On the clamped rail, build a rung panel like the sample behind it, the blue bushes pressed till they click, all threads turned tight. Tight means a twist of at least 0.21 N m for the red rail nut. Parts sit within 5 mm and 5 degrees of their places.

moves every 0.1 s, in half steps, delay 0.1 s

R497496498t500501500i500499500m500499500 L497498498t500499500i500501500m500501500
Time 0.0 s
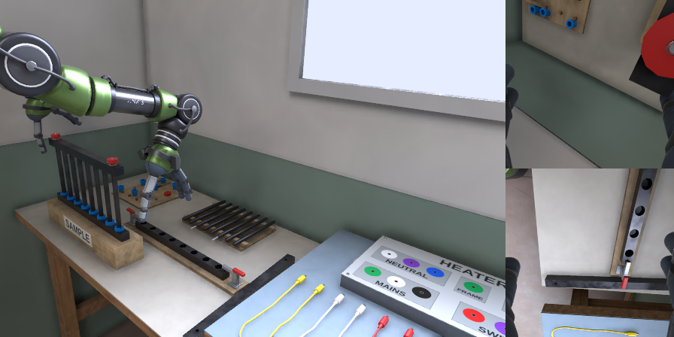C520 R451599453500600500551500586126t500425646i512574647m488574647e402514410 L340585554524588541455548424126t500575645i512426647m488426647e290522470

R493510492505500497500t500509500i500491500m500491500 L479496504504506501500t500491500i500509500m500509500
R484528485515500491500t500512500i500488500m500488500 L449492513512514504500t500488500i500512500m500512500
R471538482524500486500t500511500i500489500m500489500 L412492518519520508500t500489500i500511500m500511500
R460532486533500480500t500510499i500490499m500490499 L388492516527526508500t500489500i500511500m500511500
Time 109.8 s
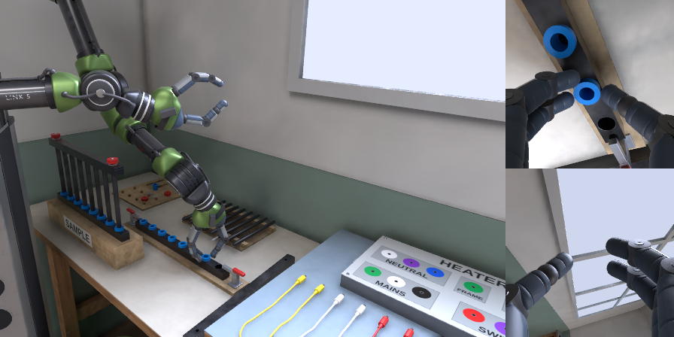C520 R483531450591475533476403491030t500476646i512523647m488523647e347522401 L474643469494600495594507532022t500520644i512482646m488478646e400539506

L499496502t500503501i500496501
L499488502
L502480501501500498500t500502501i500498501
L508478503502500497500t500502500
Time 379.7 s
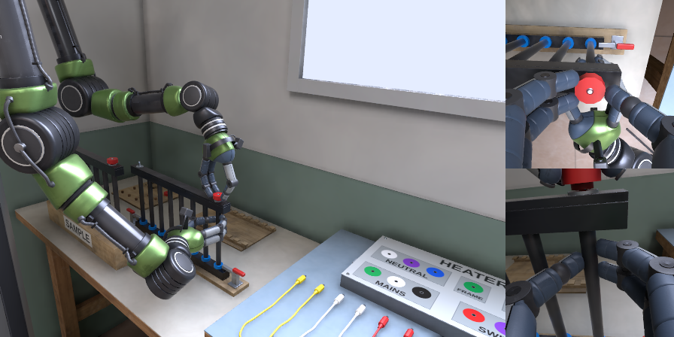C520 R482612458557500582582500443008t500488645i512513645m488513645e410545404 L483593459500600500575500434022t500522644i512482645m488483646e388542500

hold
Lt500498500i500500501
Lt500503502i500497502m500502501
L497500500t500495499i500504499m500505499
Lt500485495i500512496m500512496
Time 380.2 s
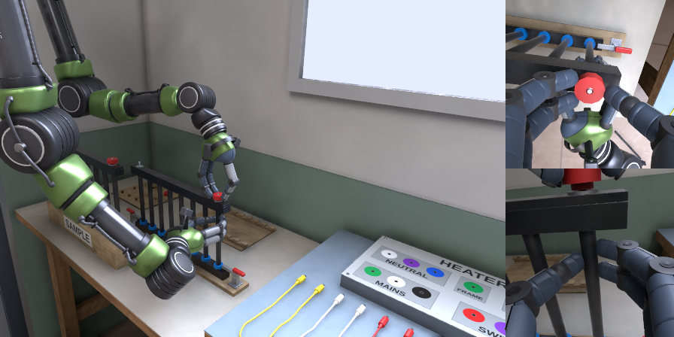C520 R482612458557500582582500443008t500488645i512513645m488513645e410545404 L483593459500600500579500438023t500522645i512481647m488484646e388543500

Lt500480492i500517494m500515494
Lt500484494i500512496m500512495
Lt500486495
L497500500500508500500
L497500500500546500500m500511496
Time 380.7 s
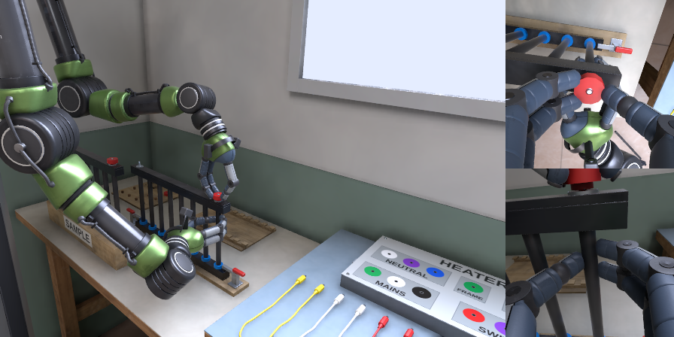C520 R482612458557500582582500443008t500488645i512513645m488512645e410545404 L483593459500600500579500438017t500519644i512484645m488486645e388543500

L496500502500588500500
L499500502500618500500
L499500502498630499500t500483493i500513495m500513495
L500500500498632499500t500481492i500515494m500515494
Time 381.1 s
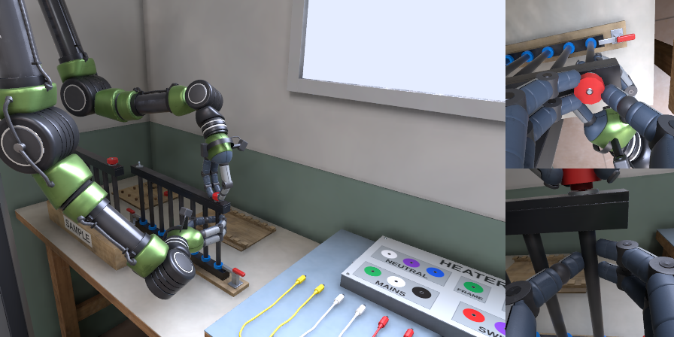C520 R482612458557500582582500443008t500488645i512512645m488512645e410545404 L482593459500600501545501411017t500519644i512484645m488486645e392541500

L500500500497632500500t500479491i500517494m500517493
L500500500499632502500i500517493
L498500499499624502500
L498498499499586502500
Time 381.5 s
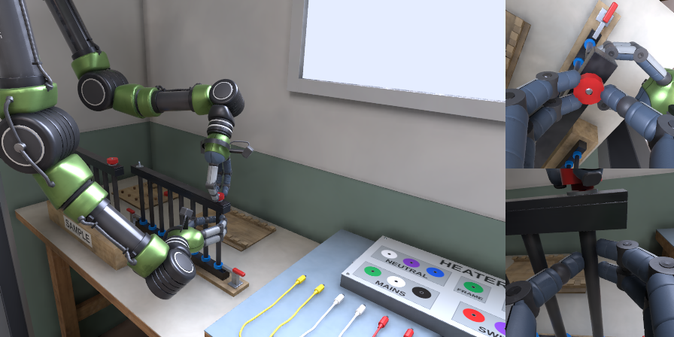C520 R482612458558500582582500442008t500488645i512513646m488512645e410545404 L483593459500600500465500406016t500518644i512484645m488487645e405536498

hold
L497500500500512500500
Lt500482492i500515494m500515494
Lt500487495i500512496m500511496
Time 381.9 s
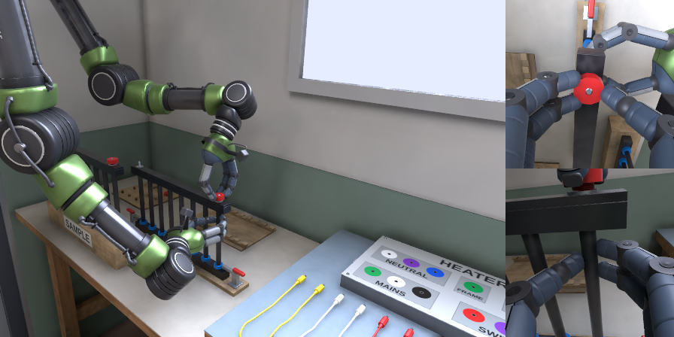C520 R482612458558500582582500442008t500488645i512513646m488512645e410545404 L483593459500600500433500426016t500518644i512484645m488487645e411533495

Lt500484494i500514495m500513495
Lt500487495i500511496m500511496
L498498499t500495499i500504499m500504499
L497498500500494500500t500501500i500499500m500499500
L497498500500456500500t500502500i500498500m500498500
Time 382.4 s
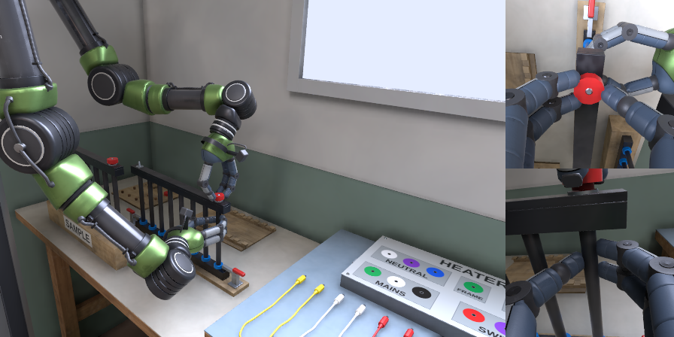C520 R482612458558500582582500442008t500488645i512513646m488512645e410545404 L483593459500600500433500426018t500519644i512483646m488486646e411533495

L499498502500412500500i500498500
L496498502500380500500
L496498502498370499500
L496498502498368499500
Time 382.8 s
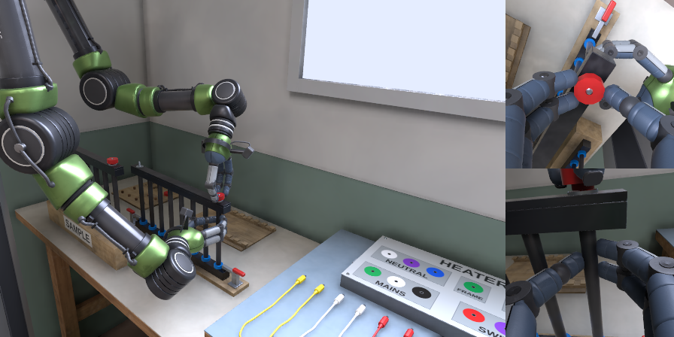C520 R482612458557500582582500443008t500488645i512513646m488512645e410545404 L483593459499600501481501402022t500521644i512481646m488483646e404537498

L497498500498370499500t500500499
L498498499498370499500
L498498499500378497500
L500498497500414497500
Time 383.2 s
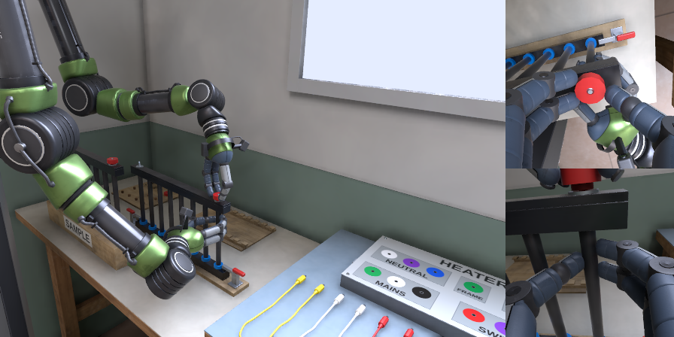C520 R482612458557500582582500443008t500488645i512513646m488512645e410545404 L483593460499600500558501419023t500522644i512481646m488484646e392542500

hold
Lt500499500
L497500500500498500500t500498501
hold
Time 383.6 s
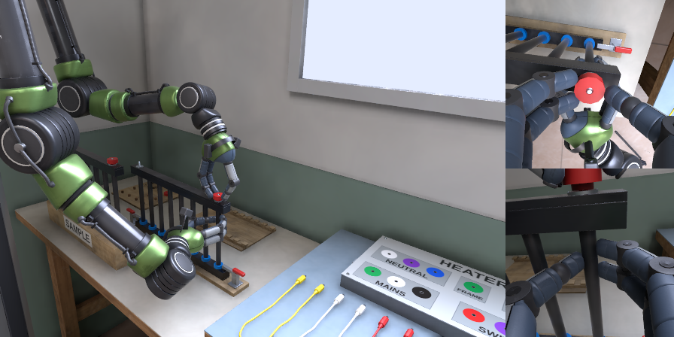C520 R482612458557500582582500443008t500488645i512513646m488512645e410545404 L483593459500600500578500438022t500521644i512481646m488484646e388543500

Lt500498500
hold
Lt500498500
Lt500503502i500503501m500502501
hold
L498500503t500503501i500504501
Lt500496499i500503499m500503499
Lt500485495i500509496m500509496
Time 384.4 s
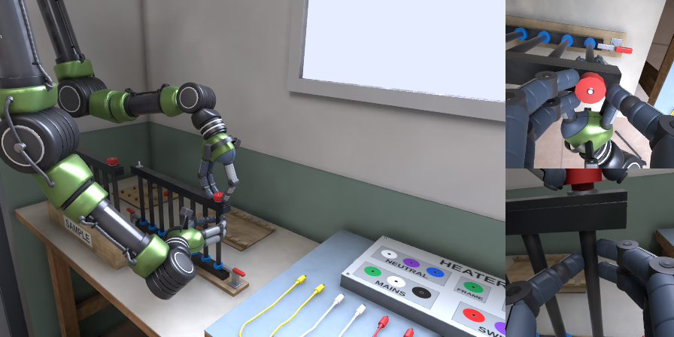C520 R482612458557500582582500443008t500488645i512513646m488512645e410545404 L483593459500600500578500438022t500523646i512482647m488485647e388543500

Lt500477490i500516493m500516493
Lt500476489i500517492m500517492
Li500518492m500518492
L497498500500524500500
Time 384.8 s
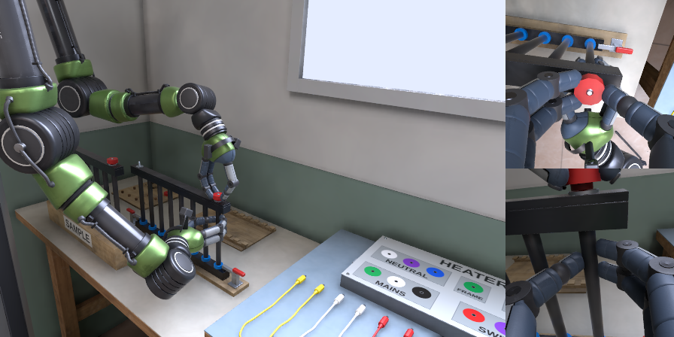C520 R482612458557500582582500443008t500488645i512513646m488512645e410545404 L483593459500600500578500438016t500519644i512484646m488487646e388543500

L497498500500568500500m500518492
L497498500500606500500
L500498500498626499500
L500498500498630499500
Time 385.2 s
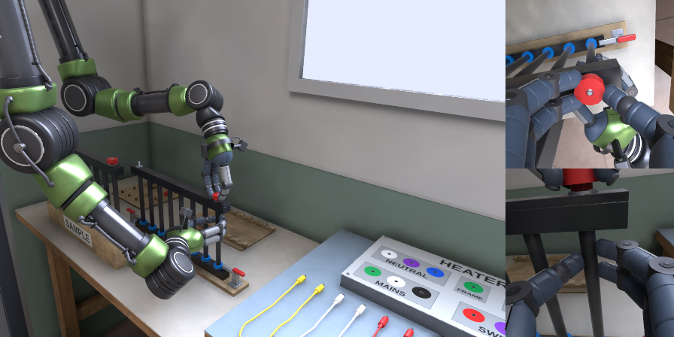C520 R482612458557500582582500443008t500488645i512512646m488512645e410545404 L482593460500600501545501411016t500519644i512485646m488487646e391542500

L500498500498632499500
L498498499498632499500
L498498499499632502500
L498498499499608502500
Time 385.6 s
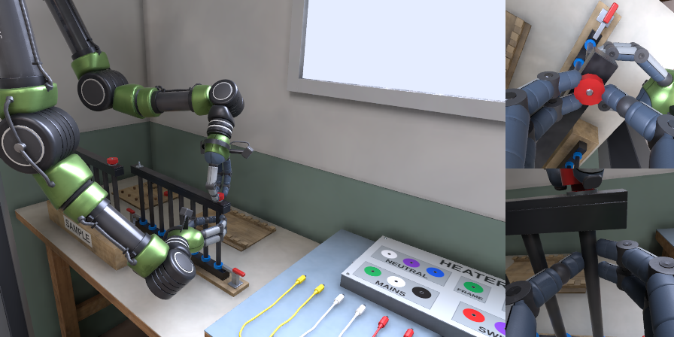C520 R482612458558500582582500442008t500488645i512513646m488512645e410545404 L483593460501600500465501406016t500519644i512485646m488487646e403537498

L498498499499564502500
hold
hold
hold
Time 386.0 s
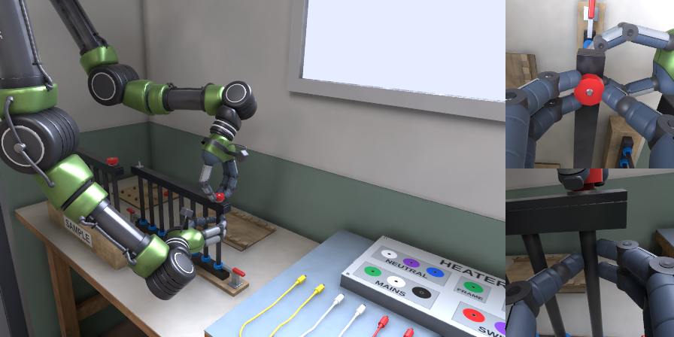C520 R482612458558500582582500442008t500488645i512513646m488512645e410545404 L483593459500600500433500426016t500519644i512485646m488487646e411533495

hold
hold
L497496500t500489496i500509497m500509497
L497496500500492500500t500501500i500501500m500501500
L497496500500454500500t500501500i500499500m500499500
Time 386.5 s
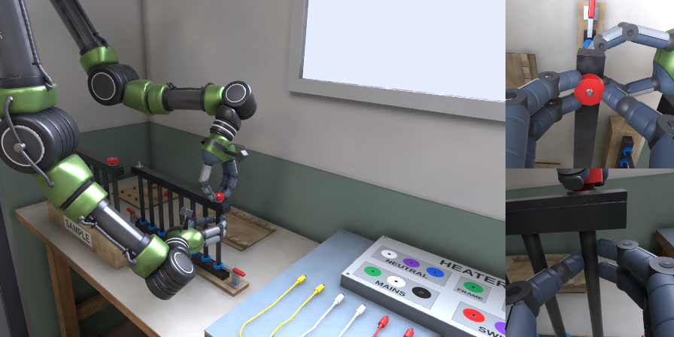C520 R482612458558500582582500442008t500488645i512513646m488512645e410545404 L483593459500600500433500426016t500519644i512484646m488487646e411533495

L497496500500412500500t500502500i500498500m500498500
L496498502500382500500t500502500i500497500m500498500
L496498502498372499500
L496498502498368499500m500500499
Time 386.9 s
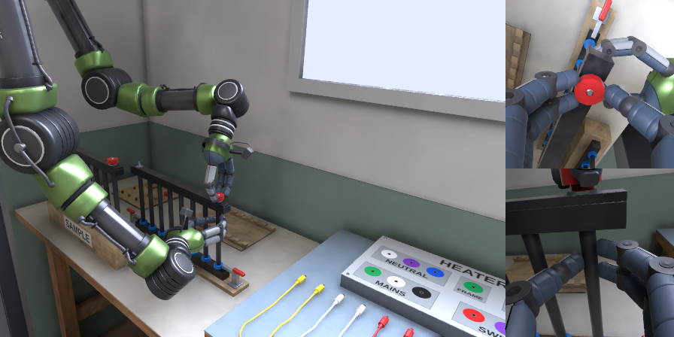C520 R482612458557500582582500443008t500488645i512513646m488512645e410545404 L483593459500600501471501404022t500522645i512482646m488483646e404537498

L497498500498368499500m500500499
L497498500498368499500t500498499
L498498499498378499500t500498500i500498500m500496500
L500498497500416497500
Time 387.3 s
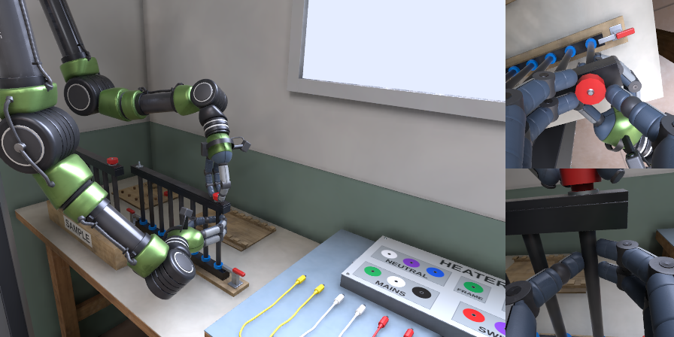C520 R482612458557500582582500443008t500488645i512513646m488512645e410545404 L483593460499600500550501414024t500523644i512480646m488483646e392542500

L500498497500458497500i500499500
hold
hold
hold
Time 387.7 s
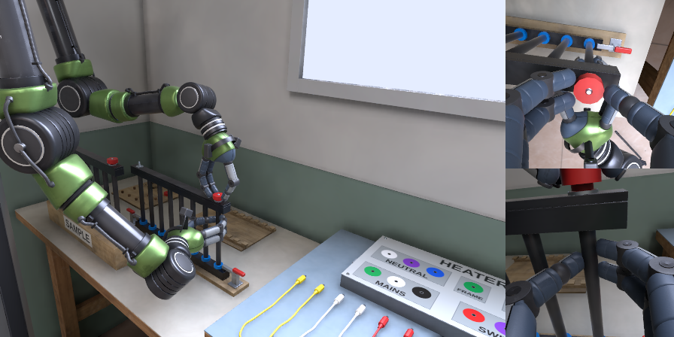C520 R482612458557500582582500443008t500488645i512513646m488512645e410545404 L483593459500600500578500438025t500521645i512479646m488480646e388543500

Lt500498501i500504500m500502501
Lt500497501m500503501
L496500499t500500501i500504501m500504501
Lt500502500i500504500m500505500
Lt500493497i500505498m500504498
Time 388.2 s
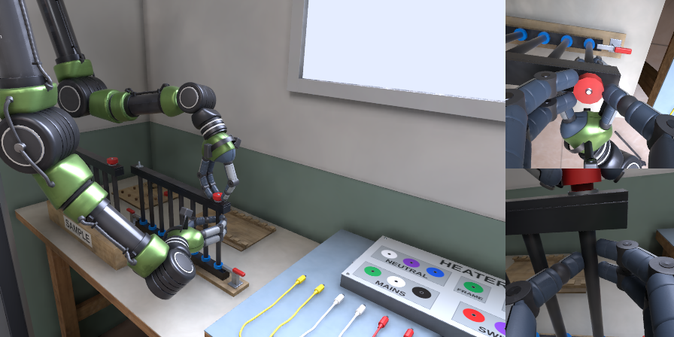C520 R482612458557500582582500443008t500488645i512513646m488512645e410545404 L483593459500600500578500438021t500520646i512482647m488482647e388543500

Lt500487495i500507497m500507497
Lt500485495i500507497m500507497
L499500502t500485494i500510496m500508496
L497500500500508500500t500484494i500513495m500511496
L496500502500544500500
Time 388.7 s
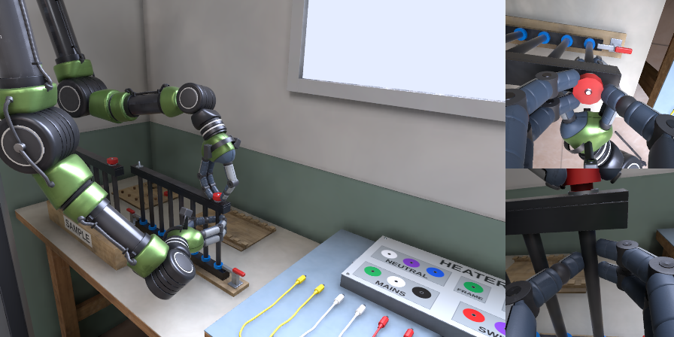C520 R482612458557500582582500443008t500488645i512512646m488512645e410545404 L483593459500600500578500438017t500518644i512483646m488484646e388543500

L496500502500588500500
L499500502500618500500
L499500502500630500500t500482492i500514494m500512495
L500500500497632500500t500480491i500516494m500514495
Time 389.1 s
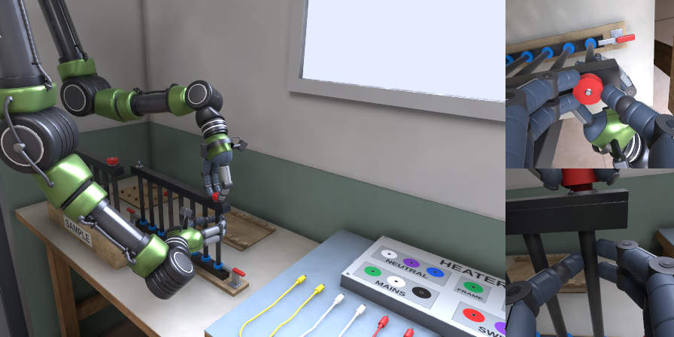C520 R482612458557500582582500443008t500488645i512512646m488512645e410545404 L482593459500600501545501411017t500518644i512483646m488485645e392541500

L500500500497632500500t500478490i500518493m500516494
L498498499499632502500
L497498500500624500500
L497498500499586502500
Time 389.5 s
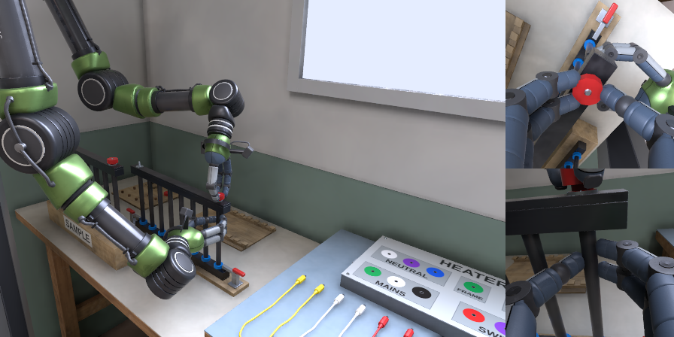C520 R482612458557500582582500443008t500488645i512513646m488512645e410545404 L483593459501600500466500406016t500517644i512483646m488485645e405536498

L497498500499544502500
Lt500481492i500516494m500514495
Lt500485494i500513495m500510496
hold
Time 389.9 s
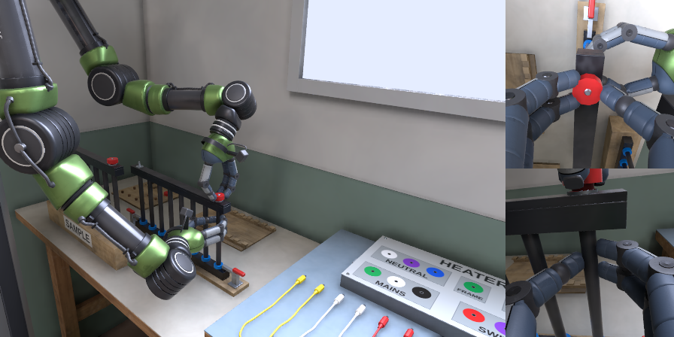C520 R482612458557500582582500443008t500488645i512513646m488512645e410545404 L483593459500600500433500426016t500517644i512483646m488485646e411533495

Lt500489496i500510496m500508497
Lt500496499i500503499m500503499
L498496499500492500500t500501500i500499500m500499500
L497496500500454500500t500502500i500498500m500498500
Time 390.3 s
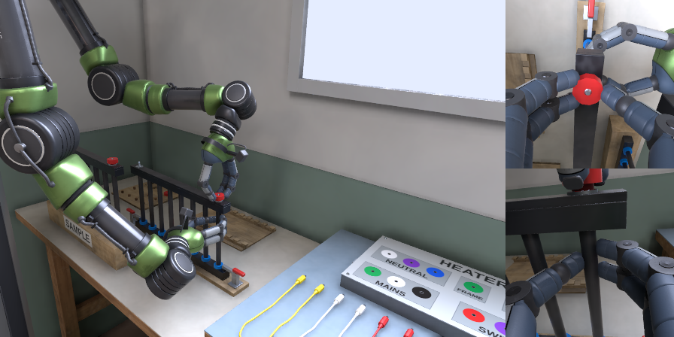C520 R482612458558500582582500442008t500488645i512513646m488512645e410545404 L483593459500600500433500426018t500518644i512482646m488484646e411533495

L497498500500412500500t500502500i500498500m500498500
L496498502500382500500i500498500
L496498502500372500500m500499500
L496498502498368499500t500501499
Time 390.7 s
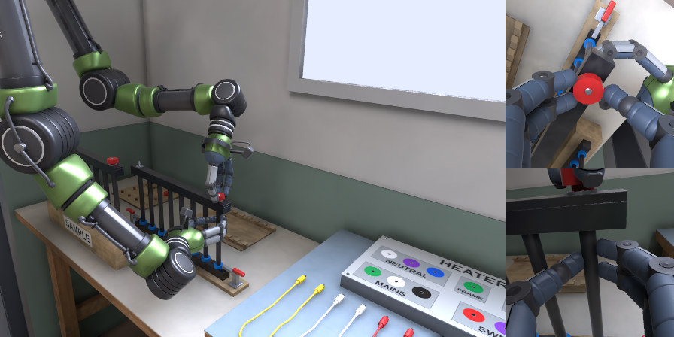C520 R482612458557500582582500443008t500488645i512513646m488512645e410545404 L483593459500600501480501402023t500521645i512480646m488482646e404537498

L497498500498368499500
L497500500498368499500
L498498499500376497500t500499500
L500498497500416497500
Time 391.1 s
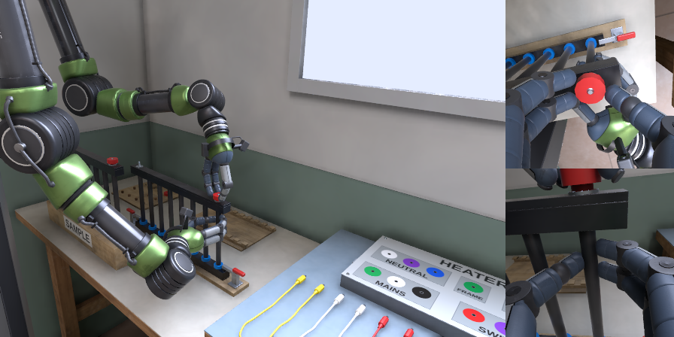C520 R482612458557500582582500443008t500488645i512513646m488512645e410545404 L483593460499600500559501419025t500522644i512479646m488481646e392542500

L500498497500458497500
hold
Li500499500m500498500
hold
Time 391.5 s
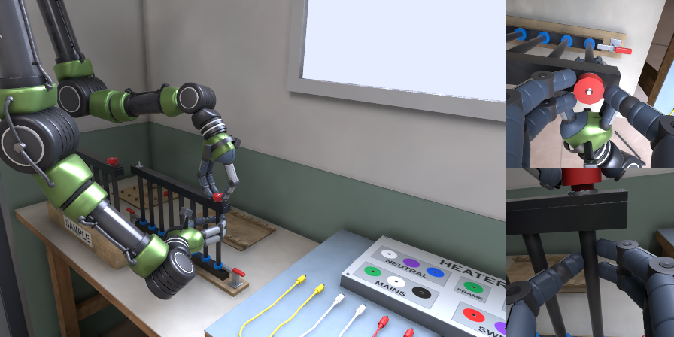C520 R482612458557500582582500443008t500488645i512513646m488512645e410545404 L483593459500600500579500438024t500521644i512479646m488481646e388543500

Lt500499501i500503500m500503500
Lt500498501i500504500
Lt500498501i500504500
Lt500502501i500504501m500503501
Lt500496499i500503499m500502500
Lt500486494i500510496m500509496
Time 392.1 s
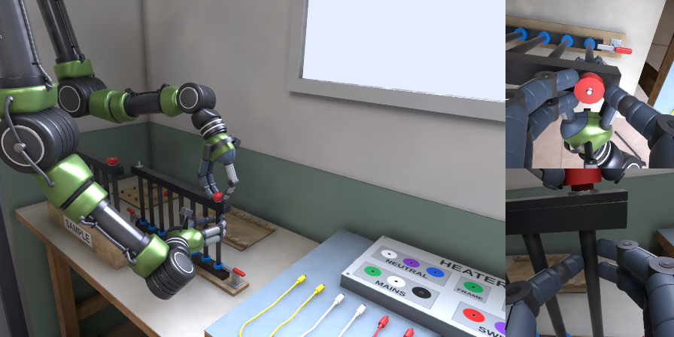C520 R482612458557500582582500443008t500488645i512513646m488512645e410545404 L483593459500600500579500438021t500521646i512482647m488484647e388543500

Lt500477489i500516493m500515493
Lt500477489i500517493m500516493
L497498500t500477490i500518493m500516494
Lt500483494i500514495m500512496
L497500500500508500500t500485494i500512495m500511496
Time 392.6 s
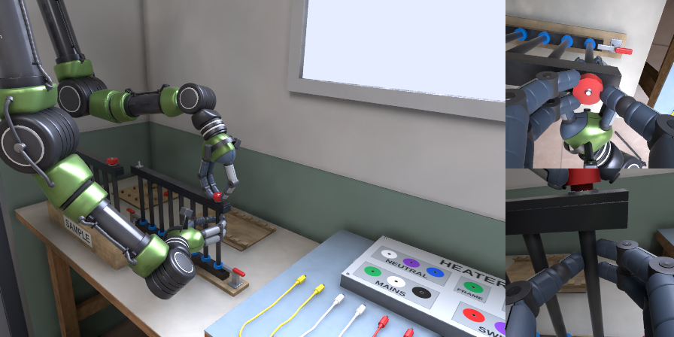C520 R482612458557500582582500443008t500488645i512512646m488512645e410545404 L483593459500600500579500438016t500517644i512483646m488485645e388543500

L496500502500546500500
L496500502500588500500t500485494
L499500502500618500500t500484493i500514495m500512495
L499500502498630499500t500481492i500516494m500514494
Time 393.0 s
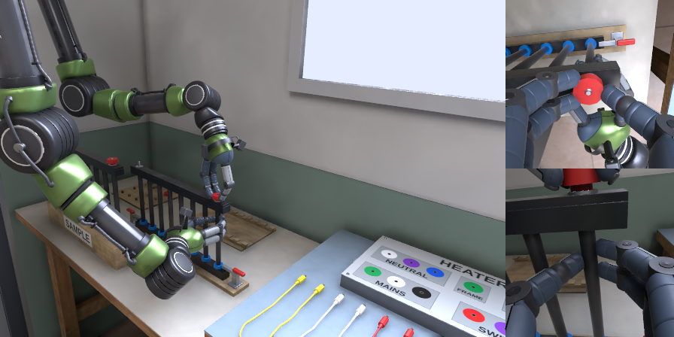C520 R482612458557500582582500443008t500488645i512512646m488512645e410545404 L482593459500600501554501416016t500518644i512483646m488485646e390542500

L500500500497632500500t500479490i500517493m500516493
L498500499497632500500t500478490i500518493
L498498499499632502500
Rt500521490i500482492 L497498500499626502500
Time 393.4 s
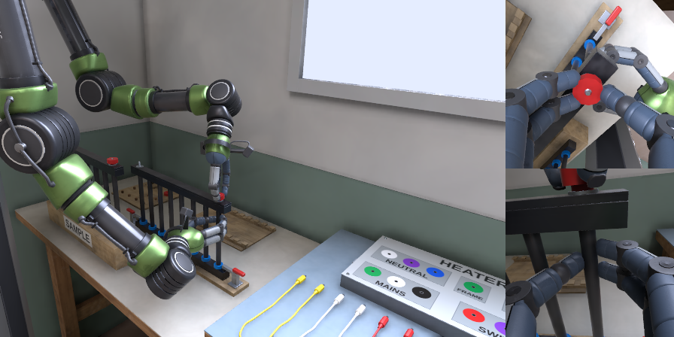C520 R482612458557500582582500443008t500488645i512513646m488512645e410545404 L483593459501600500476500403016t500517644i512483646m488485645e401538498

L497498500499588502500
L497498500499544502500
hold
Lt500484494i500514495m500512496
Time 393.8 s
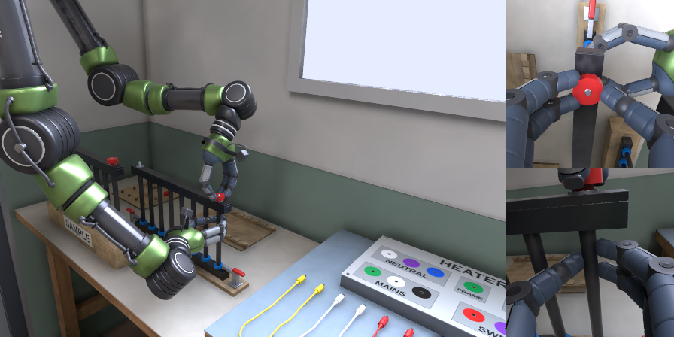C520 R482612458558500582582500442008t500488645i512512646m488512645e410545404 L483593459500600500433500426016t500517644i512483646m488485645e411533495

Lt500486494i500513495m500511496
hold
Lt500489496i500510497m500508497
L498498499t500496499i500503499m500503499
L497496500500492500500t500501500i500499500m500499500
L497498500500454500500t500502500i500498500m500498500
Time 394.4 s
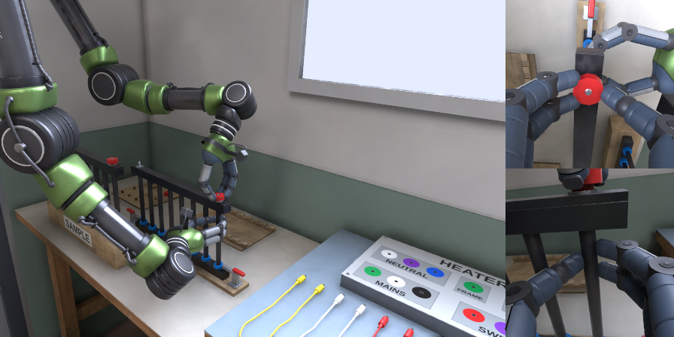C520 R482612458558500582582500442008t500488645i512512646m488512645e410545404 L483593459500600500433500426017t500518644i512483646m488485646e411533495

L497498500500412500500t500502500i500498500m500498500
L496498502500382500500
L496498502500372500500m500499500
L496498502498368499500
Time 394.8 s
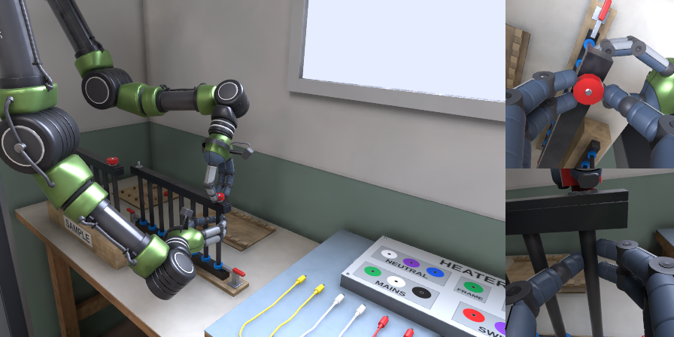C520 R482612458557500582582500443008t500488645i512512646m488512645e410545404 L483593459500600500471500404023t500521645i512480646m488482646e404537498

L497498500498368499500
L496498499500370497500
L498498499500378497500
L498498499500414497500
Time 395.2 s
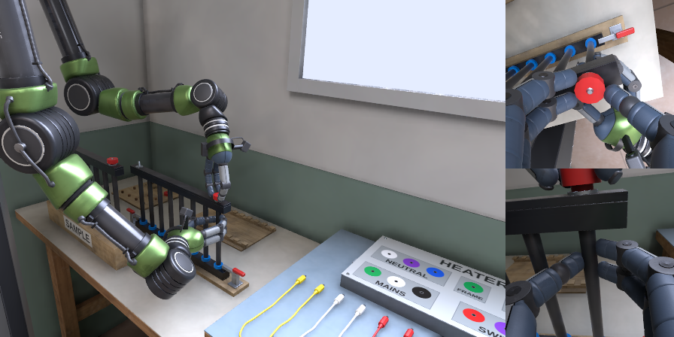C520 R482612458557500582582500443008t500488645i512512646m488512645e410545404 L483593460499600500550501413024t500522645i512480646m488481646e392542500

Lt500499499
hold
hold
hold
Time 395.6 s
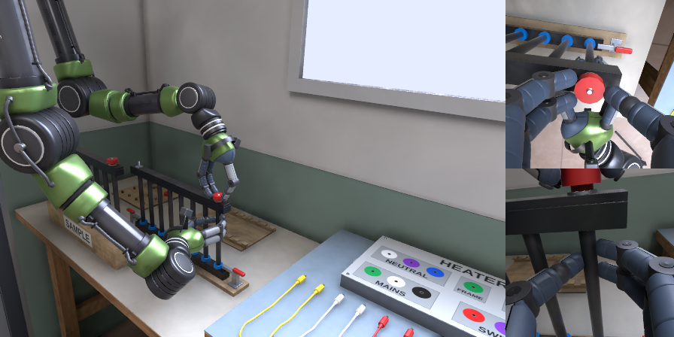C520 R482612458557500582582500443008t500488645i512512646m488512645e410545404 L483593459500600500578500438023t500521644i512480646m488481646e388543500

Lt500503501i500503500m500503500
Li500504501m500504501
L497500500i500504500
Lt500498500i500502499m500501499
Lt500488496i500509496m500508496
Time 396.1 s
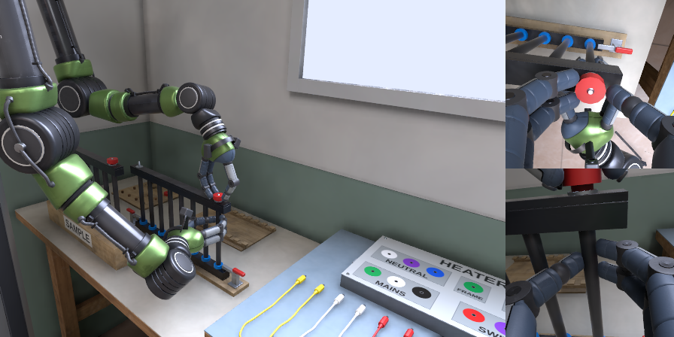C520 R482612458557500582582500443008t500488645i512512646m488512645e410545404 L483593459500600500578500438023t500524645i512482647m488484647e388543500

Lt500479491i500515493m500514493
Lt500480492i500516494m500514494
Lt500486496i500512496m500510497
Lt500487496
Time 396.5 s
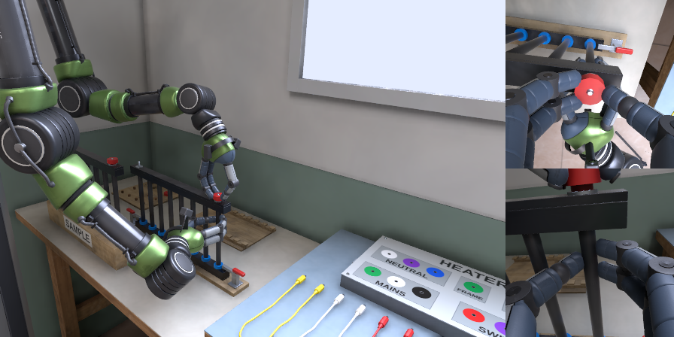C520 R482612458557500582582500443008t500488645i512512646m488512645e410545404 L483593459500600500578500438017t500519644i512484646m488487645e388543500

hold
L497500500500506500500i500513495
L497500500500544500500
L499500502500588500500
L499500502500618500500
